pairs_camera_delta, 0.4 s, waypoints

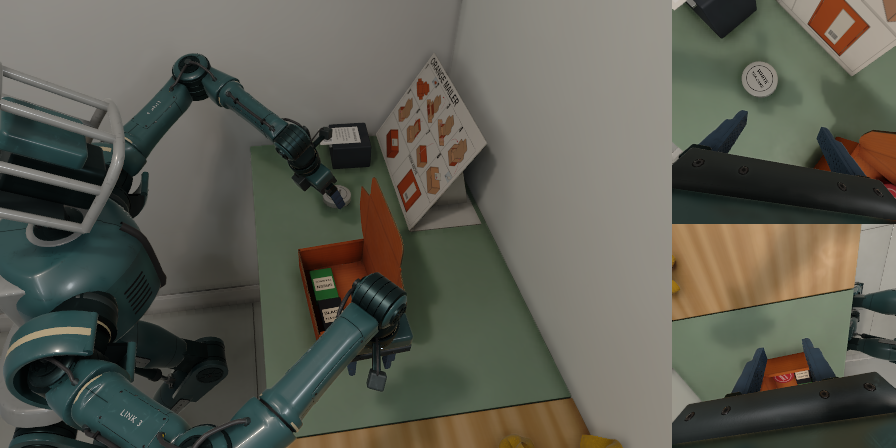R 56 235 907, -2 62 78, -98 15 -14, 50. L -25 -78 1307, 32 45 83, 64 55 -54, 97. Base. Camera 991, 1 -70 -71

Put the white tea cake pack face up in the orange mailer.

R: position x=+0 y=+0 z=+0 | L: position x=+24 y=-47 z=+87 rotation rx=+0.4 ry=-5.5 rz=-5.5 grip=+4 | base forward=+0 left=+0 turn_left=+0.0
